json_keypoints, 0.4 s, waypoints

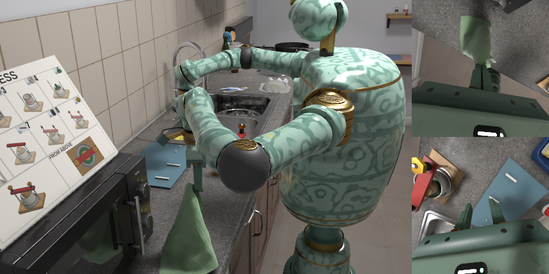R 485 -188 185, -1 0 -100, 78 63 0, 38. L 348 263 219, 0 1 -100, 18 -98 -1, 2. Base. Camera 128 1126 726, 20 -90 -39, -98 -21 -4
{"right": {"points": [485.6, -188.3, 305.0, 462.4, -206.1, 185.1, 507.5, -169.9, 184.9]}, "left": {"points": [347.6, 261.9, 338.8, 350.2, 252.3, 218.7, 346.2, 273.7, 218.9]}, "base": [0.0, 0.0, 0.000]}

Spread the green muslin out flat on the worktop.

{"right": {"points": [485.7, -188.7, 305.2, 462.5, -206.4, 185.3, 507.6, -170.2, 185.2]}, "left": {"points": [353.5, 223.4, 386.6, 355.0, 214.6, 266.5, 352.8, 234.5, 266.7]}, "base": [-0.2, 0.1, 0.000]}
